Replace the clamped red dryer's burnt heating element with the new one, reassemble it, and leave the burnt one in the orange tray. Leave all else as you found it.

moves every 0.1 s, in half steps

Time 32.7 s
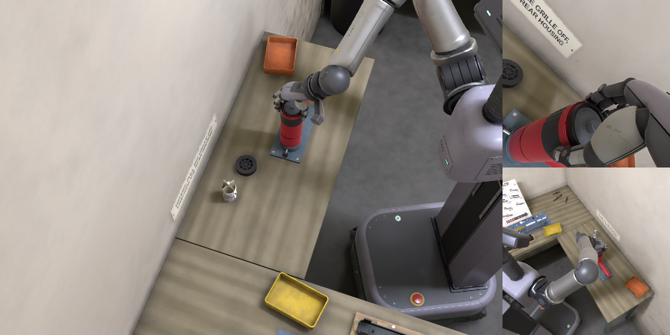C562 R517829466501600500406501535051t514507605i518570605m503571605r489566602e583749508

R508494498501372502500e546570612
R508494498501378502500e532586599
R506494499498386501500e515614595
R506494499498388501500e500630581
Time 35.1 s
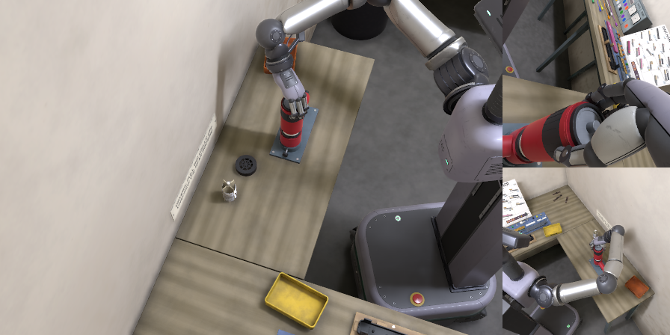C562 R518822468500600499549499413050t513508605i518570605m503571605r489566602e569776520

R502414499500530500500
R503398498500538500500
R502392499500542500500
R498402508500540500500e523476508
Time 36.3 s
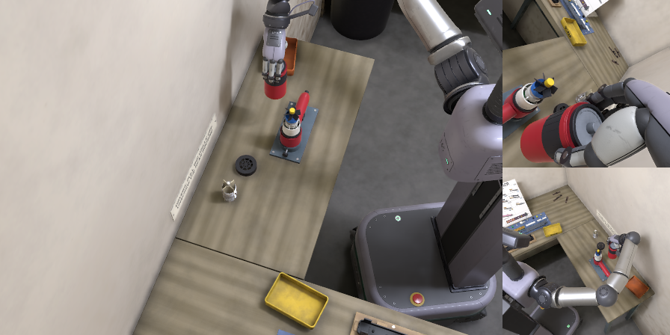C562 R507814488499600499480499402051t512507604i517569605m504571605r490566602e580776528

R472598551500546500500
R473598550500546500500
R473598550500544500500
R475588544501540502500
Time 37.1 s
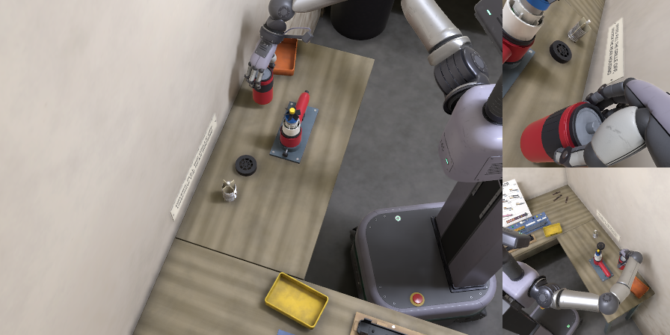C562 R499842502499600499441499419051t513507605i517569605m504571605r490566602e583785533

hold
hold
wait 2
R502498499
R502504499
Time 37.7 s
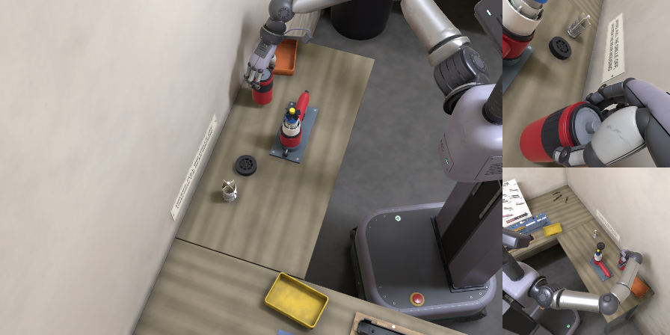C562 R499842503500600500440500420051t514507605i517569605m504571605r490566602e583786533

R501518497
R500528496
R500530496
R501522497501500502500
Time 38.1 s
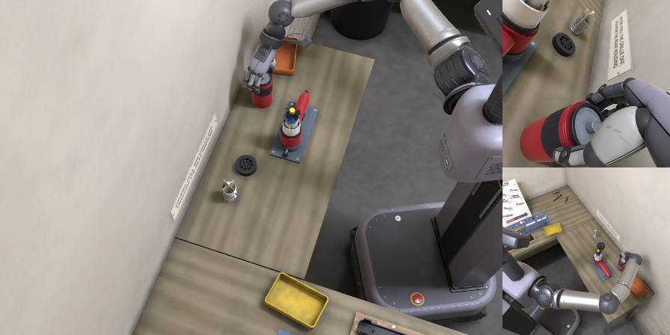C562 R499847502500600500440500420051t514507605i517569605m504571605r490565602e582787533

hold
hold
hold
hold
R501500497500502500500t500511500i500494500m500496500r500498500
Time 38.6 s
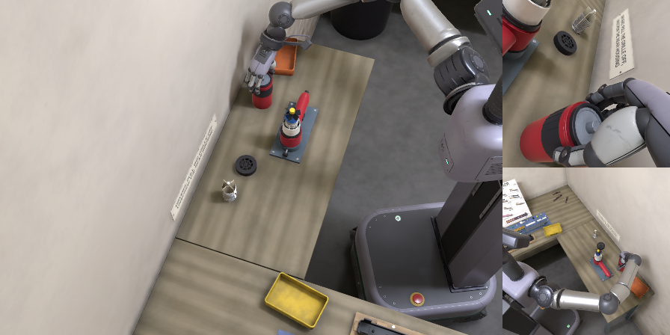C562 R499848502499600500440499420051t514507605i517570605m504571605r490566602e582788533

R501500497500504500500t500499500i500499500m500499500r500499500
R501500497500506500500t500499500i500501500m500501500r500502500
R502496499t500498500i500503500m500503500r500503500
R502484499500504500500t500497500i500504500m500504500r500505500
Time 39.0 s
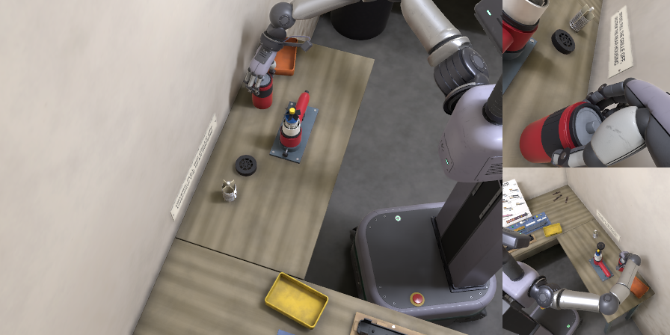C562 R499848502499600500438499422056t513504605i518572605m504573605r490568602e583787533

R502470499499504498500t500493500i500509500m500508500r500512500
R501458497491508489500t500492500i500511500m500509500r500515500
R501456495483512478500t499494500i500508500m500507500
R503458489474516471500
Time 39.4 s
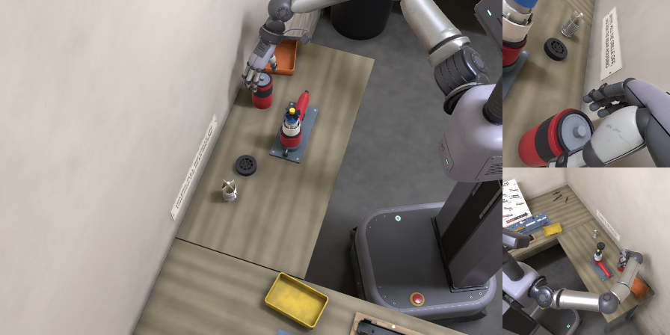C562 R499841502507600494433500425075t513495605i518583605m504582605r490583602e582786533

R506464483470518469500
R511468475469520470500
R515472473469520470500
R517476469469520470500
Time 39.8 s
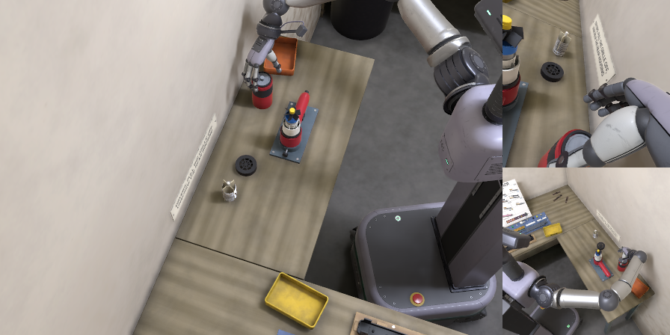C562 R501836497523594474425499434075t513495605i518583605m504583605r490583602e580785531

R517478469467518471500
R518482467466518473500
R518484467465520474500
R520484466465520474500
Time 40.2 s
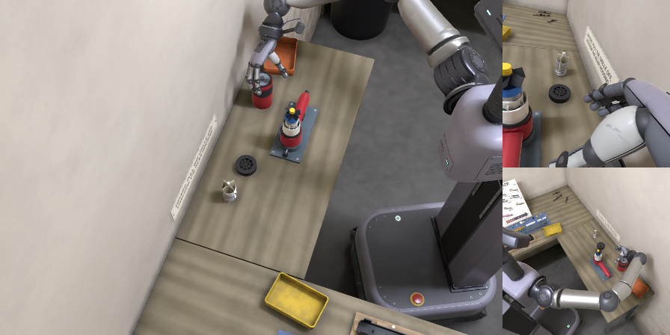C562 R504833491533581452418500443075t513495605i518583605m504583605r490583602e580786532

R521484467464520477500
R519486468465518479500
R518490471468516481500
R512494481479510487500
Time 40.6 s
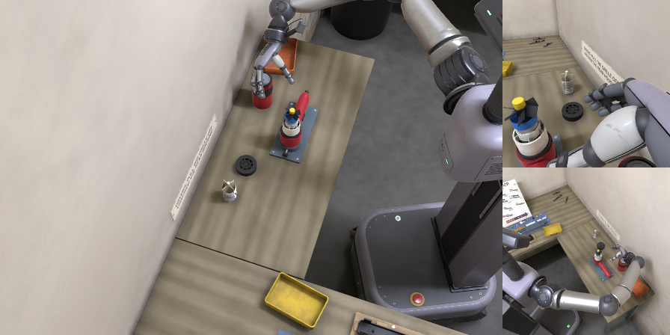C562 R507830486536565434412500452075t513495605i518583605m504583605r490583602e583789534

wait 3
R501498497
hold
hold
R501500495
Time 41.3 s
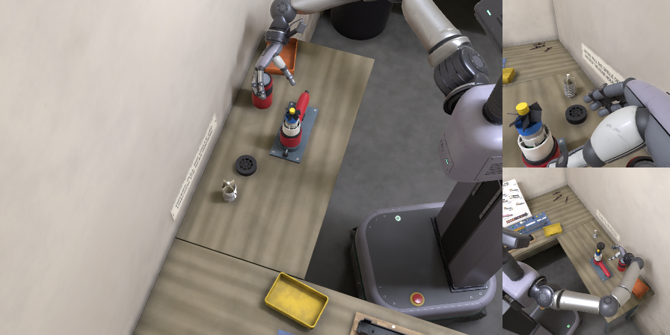C562 R508830485537563431412500453075t513495605i518583605m504583605r490583602e584789534

hold
hold
hold
R507508489t500504500i500496500m500496500r500496500
R514520476i500495500m500495500
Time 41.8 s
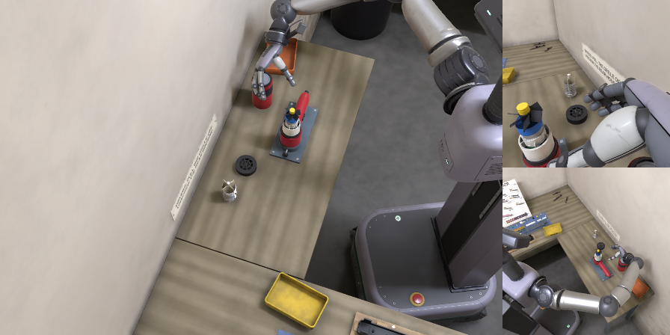C562 R508830484537563431412500453073t513496605i518582606m504582605r490583602e584789534

R522536458t500504500i500496500m500495500r500495500
R530548444t500504500i500496500m500496500r500496500
R535554436t500502500i500499500m499500500
R536556438t500505500i500497500m500499500
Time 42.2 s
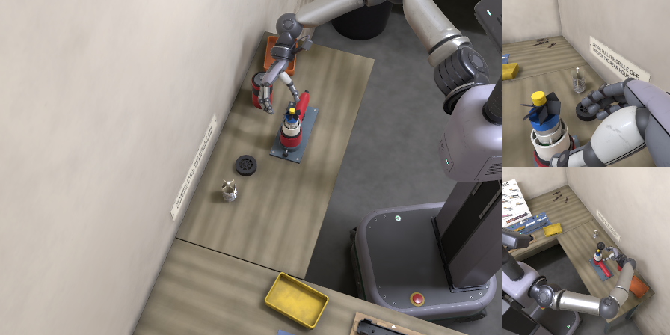C562 R512838476537563432412500453063t513501605i518577606m503577605r490577602e585791535

R530546448t500502500i500499500m500499500
R521534460t500506500i500497500m500497500
R512518477t500499500i500501500m500499500
Rt500499500i500501500
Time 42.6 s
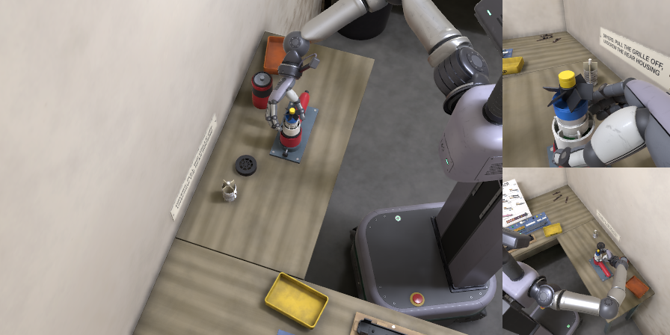C562 R516845469537563431412500453057t513505605i518575606m503575605r490577602e585793535

Ri500501500
hold
R501498497
Rt500503500i500497500m500496500r500496500
Ri500496500m500495500r500495500
Rt500503500i500496500m500495500r500495500
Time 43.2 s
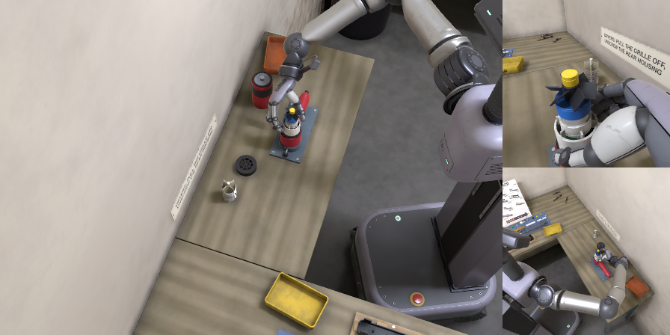C562 R517845468537563431412500453054t513506605i518573606m503572605r490573602e585793535

Rt500503500i500496500m500495500r500495500
Rt500503500i500496500m500495500r500495500
Rt500503500i500496500m500495500r500495500
Rt500503500i500495500m500495500r500495500
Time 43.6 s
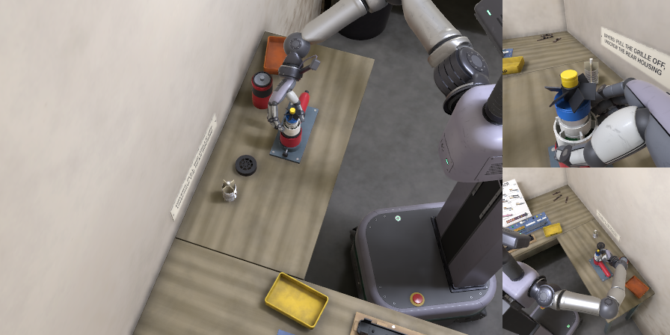C562 R517845468537563431412500453045t513509605i518568606m503566605r490567602e585793535

Rt500504500i500495500m500495500r500495500
Rt500499500i500495500m500500499r500495500
R502500499t500499500i500499500m500499500r500495500
Rt500509499i500496499m500496499
Rt501518497i500491498m500494499r500497499
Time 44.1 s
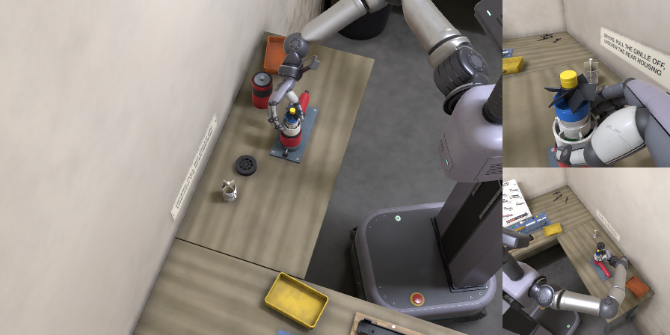C562 R516845468537563431412500453043t513509605i518565605m503565605r490562603e585793535

R503498498t501524495i499487497m500492498r500496499
R503490498r500495499
R502480499t502523495i499485497m500490497
R502460499
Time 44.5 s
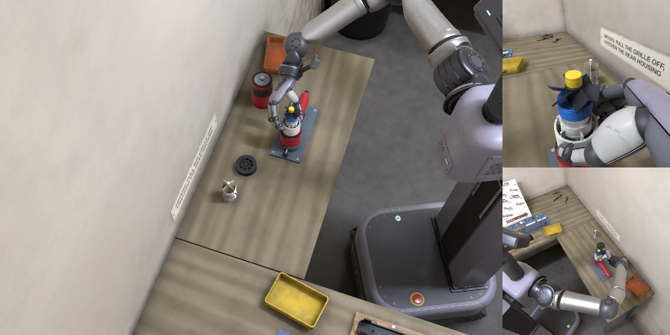C562 R516844468537563432412500453040t512512604i517564605m503564605r490560602e585792536

R502442499m501490498
R506428503500502500500
R511426512
R525450532500504500500
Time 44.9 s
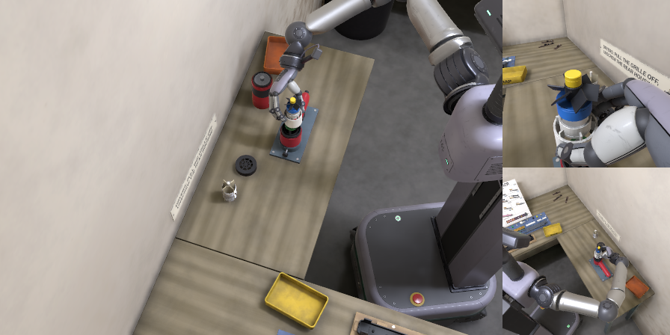C562 R517833469536563431411500454040t513511604i517564605m503564605r490559602e589791537

R540482553
R557514576500504500500
R566530591t500524495e597596525
R573540599500504500500e600598514
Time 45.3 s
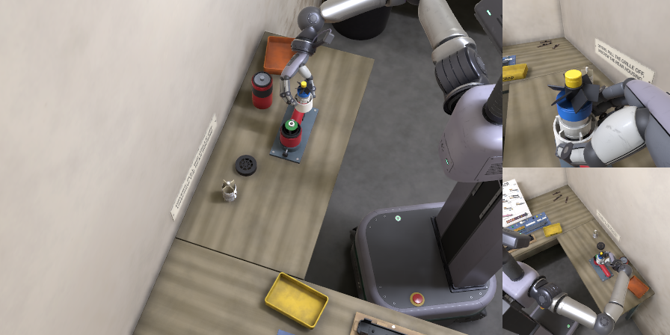C562 R525833481534563430410500456040t513511604i517564605m503563605r490559602e602802542

R575542602500504500500e598592502
R575544602502504499500
R573546599502504499500
R565556589502504499500
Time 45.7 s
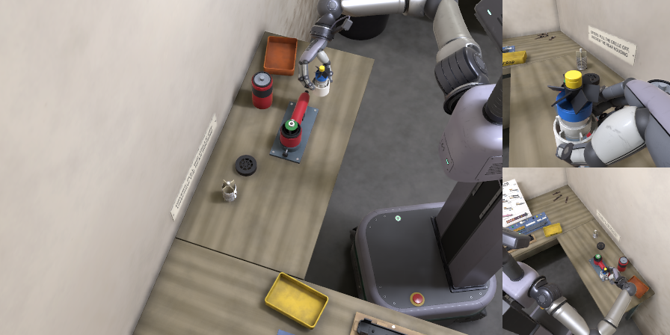C562 R538841498532563429409500458040t513511604i517564605m503564605r490559602e619816541

R555568577
R546574564500502500500
R539572552
R529558539500502500500
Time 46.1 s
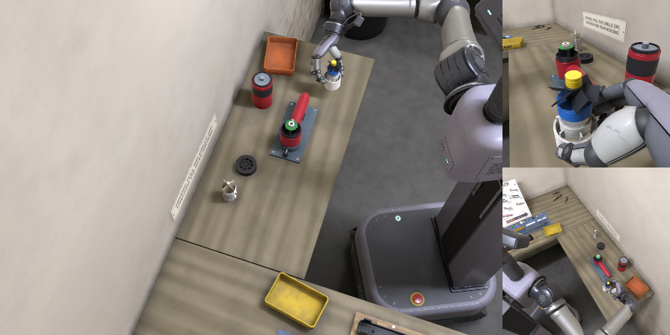C562 R547853511531563429408500460040t513511604i517564605m503564605r490559602e627821539

R520542528
R511524515502502499500
hold
hold
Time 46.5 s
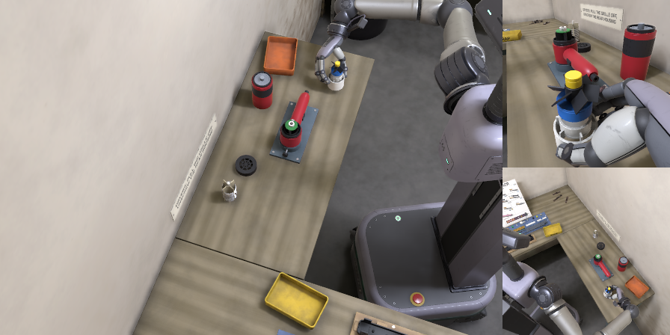C562 R550859514530563428408500461040t513511604i517564605m503564605r490559602e628822538

hold
hold
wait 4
R499512498504500502500
R498524497505500504500
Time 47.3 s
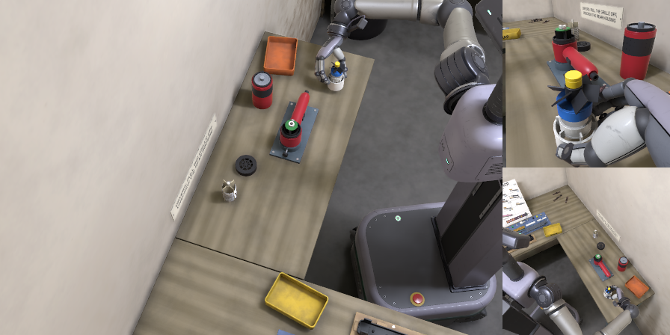C562 R549860514530564429408500461040t513511604i517564605m503564605r490559602e628822538

R498530497507500505500e500512496
R498526497507500505500
R498516497
hold
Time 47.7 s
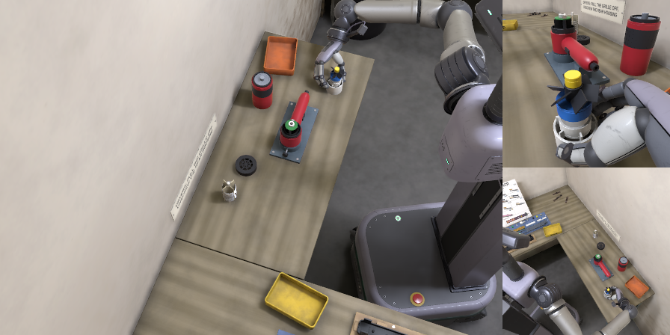C562 R549864514528567431408499461040t513511604i517564605m503563605r490559602e628824538

R501502497t499524495i501486497
hold
hold
R502502499500502500500t499512499i499493499m500495499r500499500
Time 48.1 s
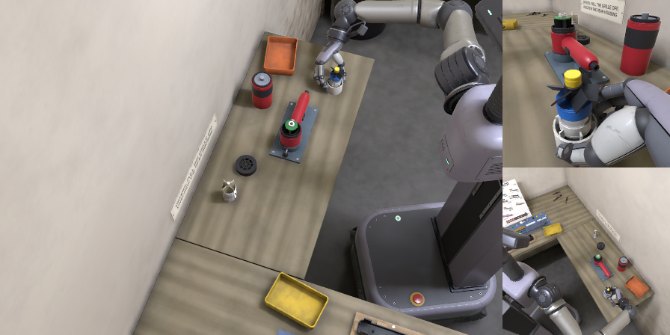C562 R549864514528567431408499461040t513511604i519563605m504564606r490559602e628824538

R502502499500504500500t500499500i499500500m499500500r500501500
Rt500499500i499502500m500501500r500502500
R502500499500506500500t500498500i500503500m500503500r500503500
R501500497500506500500t500497500i500503500m500504500r500504500
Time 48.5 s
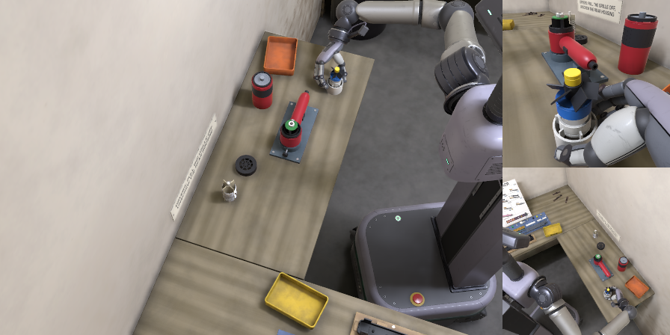C562 R549864514526567431407499464045t513508605i518566605m503566606r490561602e629824537

R499496498500506500500t500493500i500507500m500509500r500512500
R497490506t500491500i500511500m500512500r500516500
R493482516t500494500r500513500
R489470529
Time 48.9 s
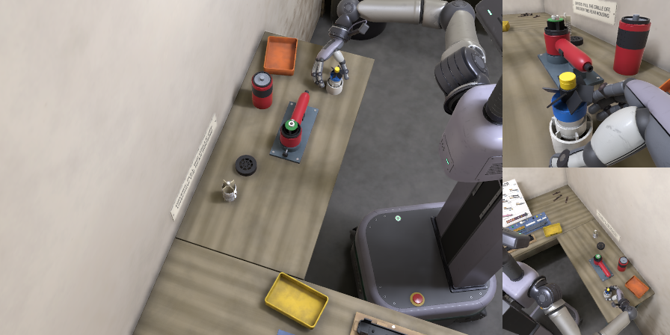C562 R549862516525567430406499466064t513500605i518577605m503578606r490577602e630824537

R486460536
R484456541
R484456541
R486464536
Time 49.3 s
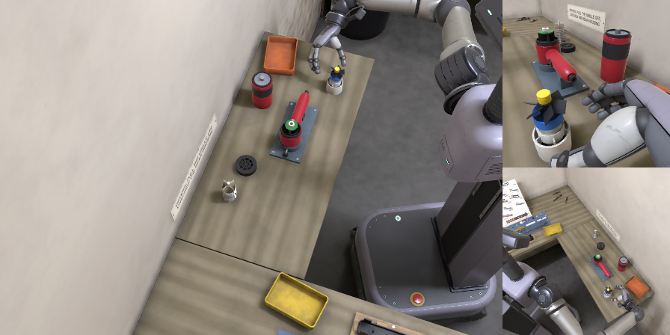C562 R546855523525567430406499466066t513500605i518578605m503579606r490578602e626821539

R490472527
R494484513
hold
hold
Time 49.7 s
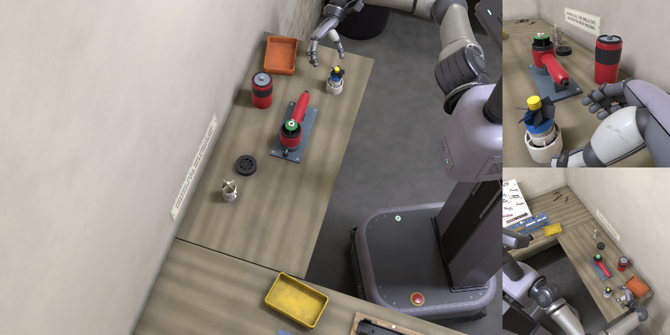C562 R545853526525567430406499466066t513500605i518578605m503579606r490578602e624820540

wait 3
Ri499501500m500499499
Rt499498500i498504500m500487497r500494500
Rt500494500i497508500m501470485r500473492
Rt500491499i496509499m501465470r501458473
Rt500492498i497506498m501473466r502466459
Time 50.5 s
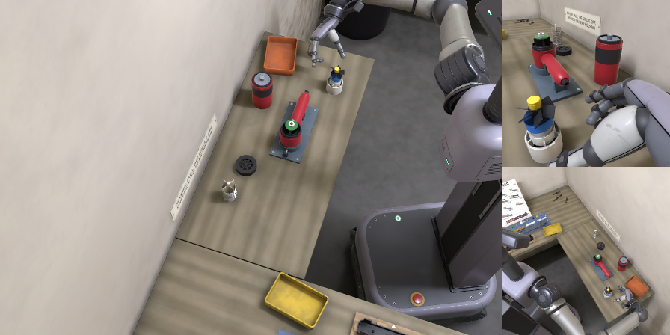C562 R545853526525567430406499466061t513494604i515586605m504548589r490549592e624820540

Rt500496499m501488476r502484465
Rr501497481
Rm501499495
Rm500500496r500500497
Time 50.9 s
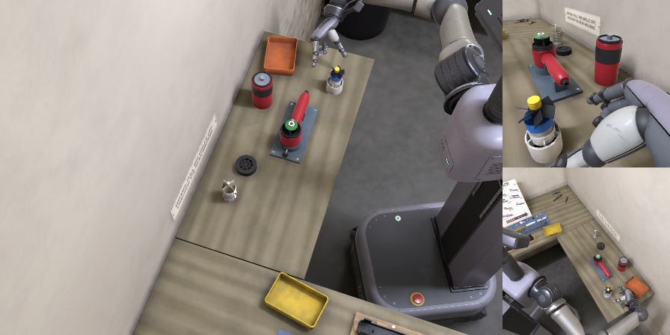C562 R545853526525567430406499466059t513490603i513586605m505536565r492533557e624820540

R499490494503500501500t500507501i499494498
R494478485508500502500t500511498i499488491
R489458472516498504500t500512493i500488489
R481438458524498509500t500512488i501490488
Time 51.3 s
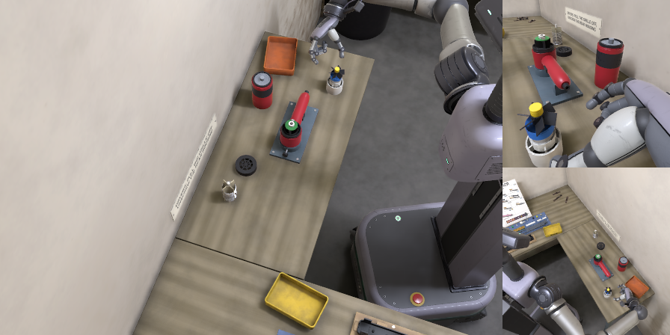C562 R544850524524570433406499465041t513501602i513573598m505537562r492533556e625819540

R474432443529496511500t500510489i500497494e499490503
R468440428532496512500t500504494i500497497
R459456413536496514500t500502498i500501499
R451472394538496515500t500503500i501496499m500500499r500501499
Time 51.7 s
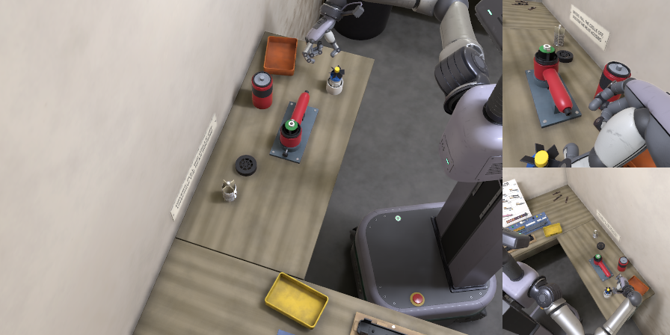C562 R539840514520583448407500463030t513509592i513568591m505537562r492533556e623816541

R446484381540494518500t500502499i500499500m501500500r500501500
R444490373542494517500t500503500i500495500m500500499
R443492372543494519500t500500499i500501500m500500501r500500501
R443492372541494520500
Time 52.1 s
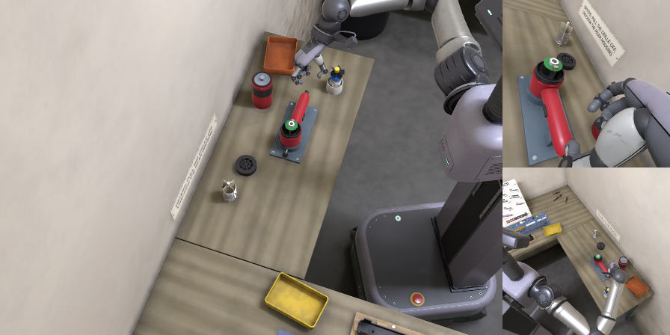C562 R529838494513595472408501460026t513512591i513565591m505537562r492534555e612807543

R447496378539494519500
R452498392535496517500
R461502412530496515500
R471502434521498513500
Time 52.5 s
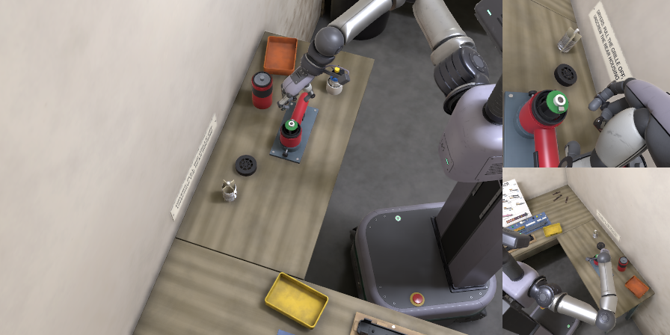C562 R519838476504600494410501457028t513511591i513567591m505537563r492534556e594794539

R481502455514498508500
hold
hold
hold
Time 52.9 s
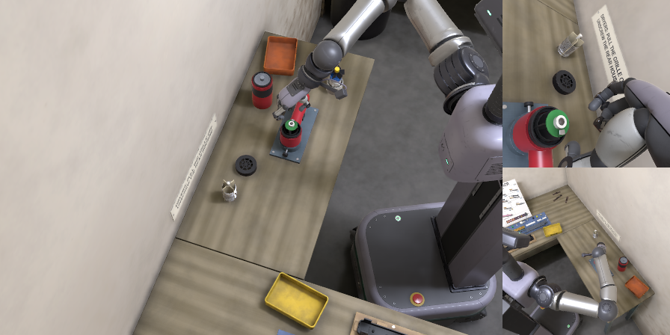C562 R517839470500600500410500456028t513511591i513567591m505537563r492534556e588790536

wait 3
R502500499
hold
hold
R500504488t500502500i500499500
R500510479t500506499i500494499m500500498r500500498
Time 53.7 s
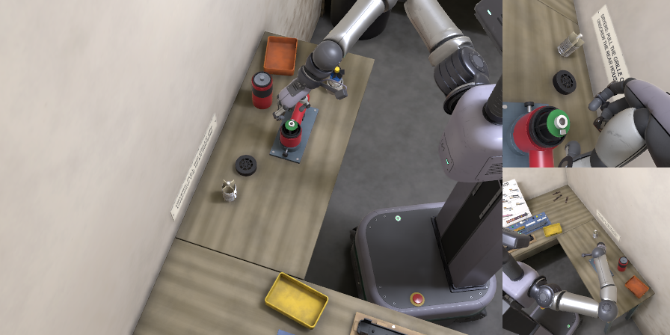C562 R517839470500600500410500456027t513512591i513567591m505537563r492534556e588790536

R500524479t500503500i500497500m500500499r500500499
R499534487t500499500i500501500
R501540495m500500501r500500501
R502538499
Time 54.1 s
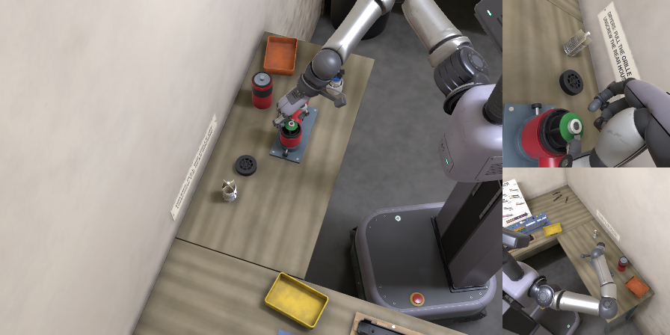C562 R517845468500600500410500456025t513513590i513566591m505537562r492534555e585790535

R502526499
hold
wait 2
Rt500504500i500496501
Rt501505500
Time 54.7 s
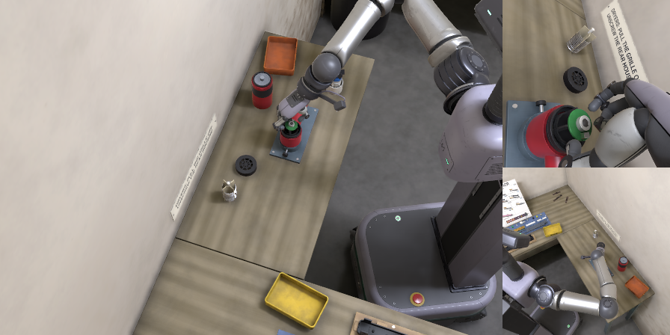C562 R517847468500600500410500456025t513513590i513566591m505537562r492534556e585791535

Ri501495500
Ri501495500
Ri501495500
Rt500501500i500495500
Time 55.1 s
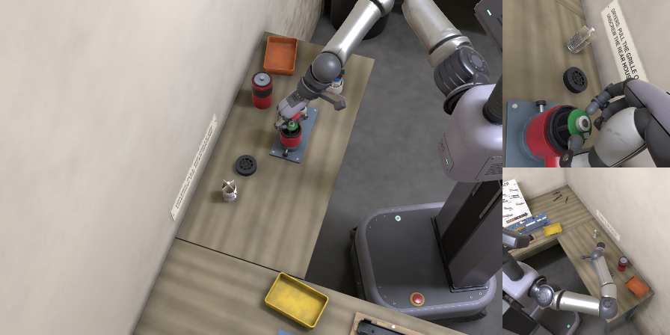C562 R517847468500600500410500456017t514518591i514559592m505537562r492534556e585791535

Rt500503500i500499500
Rt500504500
Rt500501499i500498499
Rt500502499i501495498m500500498r500500498
